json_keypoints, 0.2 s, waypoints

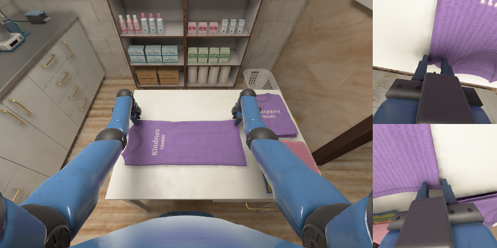R 679 -310 836, 5 0 -100, 100 0 5, 36. L 679 305 836, 5 0 -100, -100 0 -5, 36. Base. Head 0 55. Camera 102 0 1621, 57 0 -82, 0 -100 0
{"right": {"points": [672.9, -310.0, 955.5, 651.2, -310.5, 834.2, 707.5, -310.3, 837.2]}, "left": {"points": [672.5, 305.3, 955.6, 651.0, 305.1, 834.3, 706.6, 305.2, 837.2]}, "base": [0.0, 0.0, 0.000], "head": [-0.002, 0.960]}

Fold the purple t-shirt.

{"right": {"points": [678.4, -310.0, 958.5, 662.1, -310.4, 836.3, 718.2, -310.3, 841.8]}, "left": {"points": [677.6, 305.3, 958.2, 661.4, 305.0, 836.1, 716.9, 305.2, 841.4]}, "base": [-0.1, 0.0, 0.000]}
